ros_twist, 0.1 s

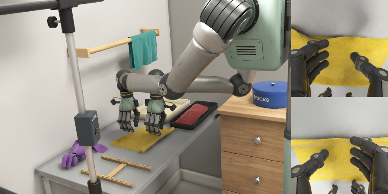R 484 -3 817, 5 1 -100, -2 100 1, 40, tips 0 -30 145, 23 28 147, 0 28 147, -23 28 147. L 623 5 811, -5 0 -100, 0 -100 0, 40, tips 0 30 145, 23 -28 147, 0 -28 146, -23 -28 147. Base. Camera -245 1092 1393, 55 -78 -31, -83 -55 -9

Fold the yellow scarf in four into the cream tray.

right_twist: {linear: {x: -0.011, y: 0.012, z: -0.071}, angular: {x: 0.00, y: 0.00, z: 0.00}}
right_gripper: {position: 0.040}
right_thumb: {thumb_x: 0.000, thumb_y: 0.000, thumb_z: 0.000}
right_index: {index_x: 0.000, index_y: 0.000, index_z: 0.000}
right_middle: {middle_x: 0.000, middle_y: 0.000, middle_z: 0.000}
right_ring: {ring_x: 0.000, ring_y: 0.000, ring_z: 0.000}
left_twist: {linear: {x: -0.016, y: -0.010, z: -0.073}, angular: {x: 0.00, y: 0.00, z: 0.00}}
left_gripper: {position: 0.040}
left_thumb: {thumb_x: 0.000, thumb_y: 0.000, thumb_z: 0.000}
left_index: {index_x: 0.000, index_y: 0.000, index_z: 0.000}
left_middle: {middle_x: 0.000, middle_y: 0.000, middle_z: 0.000}
left_ring: {ring_x: 0.000, ring_y: 0.000, ring_z: 0.000}
cmd_vel: {linear: {x: 0.000, y: 0.000}, angular: {z: 0.00}}
